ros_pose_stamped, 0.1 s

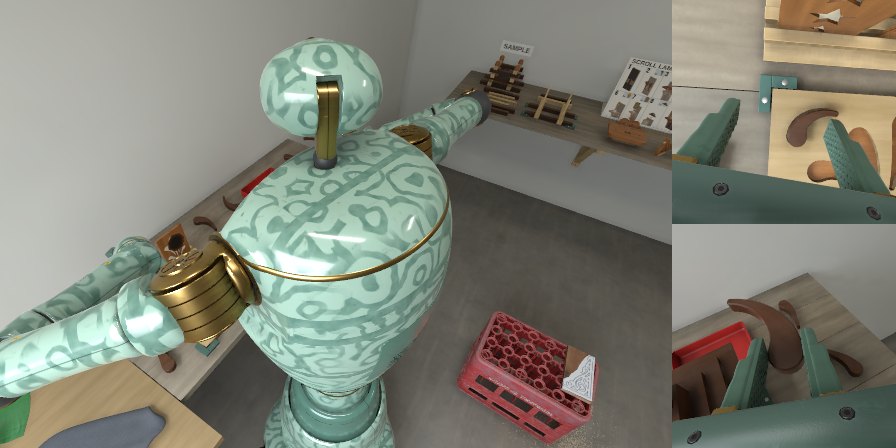R 456 -423 1020, 88 -16 -45, -15 -99 5, 29. L 410 254 884, 29 2 -96, 6 -100 0, 74. Base. Camera -262 324 1667, 47 -53 -71, -73 -69 3
right_pose: {position: {x: 0.4556, y: -0.4232, z: 1.0203}, orientation: {x: 0.850, y: -0.049, z: 0.521, w: 0.062}}
right_gripper: {position: 0.0294}
left_pose: {position: {x: 0.4097, y: 0.2544, z: 0.8838}, orientation: {x: -0.988, y: -0.028, z: -0.149, w: 0.004}}
left_gripper: {position: 0.0735}
base: {forward: 0.0000, left: 0.0000, turn_left: 0.000}

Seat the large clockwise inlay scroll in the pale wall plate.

right_pose: {position: {x: 0.4815, y: -0.3852, z: 1.0526}, orientation: {x: 0.843, y: 0.006, z: 0.535, w: 0.050}}
right_gripper: {position: 0.0192}
left_pose: {position: {x: 0.4147, y: 0.2737, z: 0.8977}, orientation: {x: -0.972, y: -0.032, z: -0.234, w: 0.012}}
left_gripper: {position: 0.0950}
base: {forward: -0.0001, left: 0.0001, turn_left: 0.000}
